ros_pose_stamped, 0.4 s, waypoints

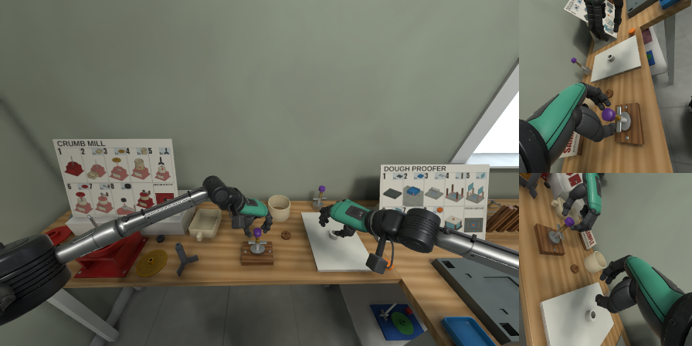R 464 -226 172, 38 0 -93, 69 67 28, 29, tips 15 25 124, 24 69 125, 7 69 126, -9 40 66, -21 39 59. L 485 1 133, 0 0 -100, -43 90 1, 35, tips 15 -22 124, 24 -72 125, 6 -72 125, -10 -41 65, -21 -39 60. Base. Camera 116 -1 595, 84 -1 -54, -1 -100 0
right_pose: {position: {x: 0.4637, y: -0.2255, z: 0.1724}, orientation: {x: 0.399, y: 0.897, z: 0.076, w: 0.176}}
right_gripper: {position: 0.0288}
right_thumb: {thumb_x: 0.0151, thumb_y: 0.0250, thumb_z: 0.1244}
right_index: {index_x: 0.0241, index_y: 0.0688, index_z: 0.1253}
right_middle: {middle_x: 0.0065, middle_y: 0.0689, middle_z: 0.1256}
right_ring: {ring_x: -0.0095, ring_y: 0.0401, ring_z: 0.0660}
right_little: {little_x: -0.0214, little_y: 0.0391, little_z: 0.0594}
left_pose: {position: {x: 0.4847, y: 0.0008, z: 0.1335}, orientation: {x: 0.220, y: -0.975, z: -0.002, w: 0.002}}
left_gripper: {position: 0.0355}
left_thumb: {thumb_x: 0.0151, thumb_y: -0.0216, thumb_z: 0.1241}
left_index: {index_x: 0.0239, index_y: -0.0718, index_z: 0.1253}
left_middle: {middle_x: 0.0058, middle_y: -0.0724, middle_z: 0.1254}
left_ring: {ring_x: -0.0096, ring_y: -0.0406, ring_z: 0.0649}
left_little: {little_x: -0.0214, little_y: -0.0391, little_z: 0.0595}
base: {forward: 0.0000, left: 0.0000, turn_left: 0.000}

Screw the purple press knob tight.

right_pose: {position: {x: 0.4638, y: -0.2257, z: 0.1723}, orientation: {x: 0.399, y: 0.896, z: 0.076, w: 0.176}}
right_gripper: {position: 0.0289}
right_thumb: {thumb_x: 0.0153, thumb_y: 0.0243, thumb_z: 0.1244}
right_index: {index_x: 0.0241, index_y: 0.0682, index_z: 0.1254}
right_middle: {middle_x: 0.0065, middle_y: 0.0696, middle_z: 0.1257}
right_ring: {ring_x: -0.0096, ring_y: 0.0401, ring_z: 0.0655}
right_little: {little_x: -0.0216, little_y: 0.0397, little_z: 0.0592}
left_pose: {position: {x: 0.4841, y: 0.0006, z: 0.1333}, orientation: {x: 0.582, y: -0.813, z: 0.002, w: 0.002}}
left_gripper: {position: 0.0358}
left_thumb: {thumb_x: 0.0153, thumb_y: -0.0214, thumb_z: 0.1241}
left_middle: {middle_x: 0.0058, middle_y: -0.0719, middle_z: 0.1254}
left_ring: {ring_x: -0.0096, ring_y: -0.0406, ring_z: 0.0654}
left_little: {little_x: -0.0211, little_y: -0.0392, little_z: 0.0591}
base: {forward: 0.0000, left: 0.0001, turn_left: 0.000}
